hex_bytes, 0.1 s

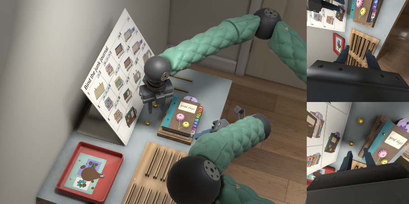R 50 1439 1138, 1 100 0, 95 -1 33, 34. L 209 1392 962, -67 71 23, 67 71 -23, 50. Base. Camera 1524, 2 78 63, 100 -3 0

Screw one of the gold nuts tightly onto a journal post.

8347A48648087FF586B087FB8017FC8008008008B7800800800
